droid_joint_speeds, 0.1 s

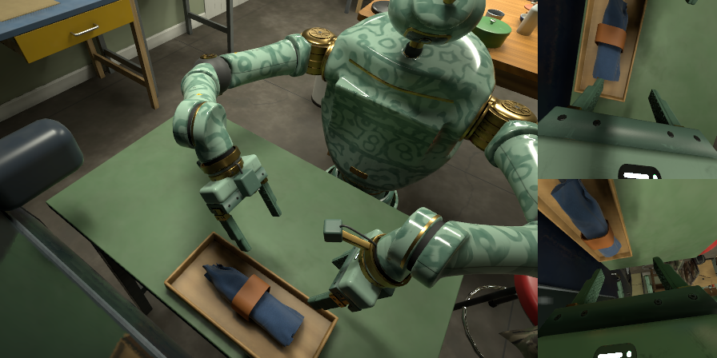R joints 106 27 -72 74 -97 91 108, 625 -45 1002, 3 64 -77, -100 -2 -6, 86. L joints 114 29 -82 74 -106 102 -74, 630 107 986, 7 -37 -92, -100 -3 -6, 79. Torso joints 190. Base. Camera 886 125 1505, -55 -34 -76, -59 80 7

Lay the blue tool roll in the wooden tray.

done
